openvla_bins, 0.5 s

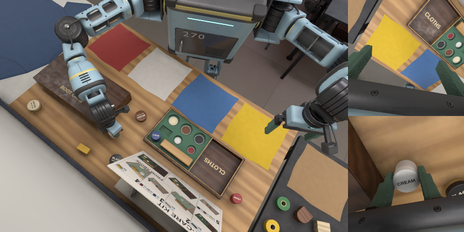R -269 69 967, -6 41 91, 74 62 -23, 40. L 339 52 646, -6 41 91, -98 -18 2, 110. Base. Camera 969, 6 -42 -91

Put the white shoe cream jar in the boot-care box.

176 113 84 128 128 128 84 128 128 128 128 128 128 255 128 128 128
